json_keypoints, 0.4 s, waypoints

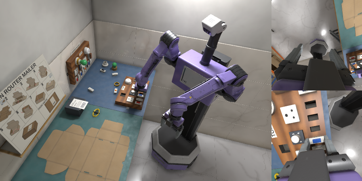R 328 -292 66, -17 -11 -98, -54 84 0, 51. L 554 141 273, 0 0 -100, 0 -100 0, 94. Base. Camera 1171 415 1162, -54 -48 -69, -72 69 7
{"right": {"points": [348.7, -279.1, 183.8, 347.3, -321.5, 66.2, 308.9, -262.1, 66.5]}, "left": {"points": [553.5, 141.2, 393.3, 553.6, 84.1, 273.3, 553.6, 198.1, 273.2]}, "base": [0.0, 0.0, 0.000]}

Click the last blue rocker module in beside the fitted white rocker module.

{"right": {"points": [348.5, -279.3, 166.9, 344.7, -317.5, 49.2, 311.7, -266.4, 49.4]}, "left": {"points": [554.2, 140.9, 393.0, 554.1, 83.9, 273.0, 554.1, 197.9, 273.0]}, "base": [-0.3, 0.0, 0.000]}
